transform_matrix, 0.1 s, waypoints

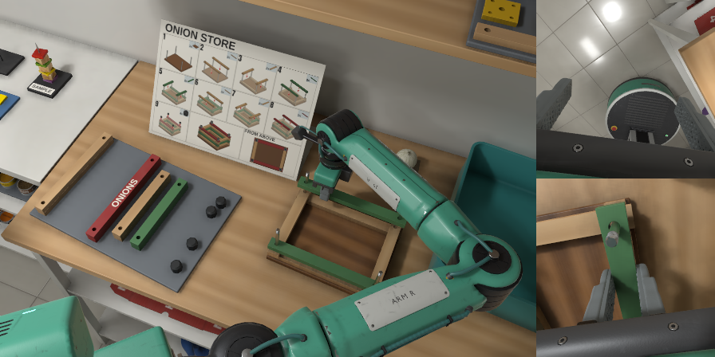R 432 -595 83, 0 0 -100, 66 -75 0, 23. L 646 251 211, 0 0 -100, 0 -100 0, 110. Base. Camera -114 -180 1060, 52 -25 -81, -40 -91 2
right matrix: 0.751 0.660 0.000 0.432 0.660 -0.751 0.000 -0.595 0.000 -0.001 -1.000 0.083; gripper: 0.023
left matrix: 1.000 0.000 -0.002 0.646 0.000 -1.000 0.001 0.251 -0.002 -0.001 -1.000 0.211; gripper: 0.110
base: 0.000 0.000 0.000

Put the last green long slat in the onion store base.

right matrix: 0.751 0.660 0.000 0.432 0.660 -0.751 -0.002 -0.595 -0.001 0.001 -1.000 0.058; gripper: 0.000
left matrix: 1.000 0.000 -0.001 0.646 0.000 -1.000 0.000 0.252 -0.001 0.000 -1.000 0.211
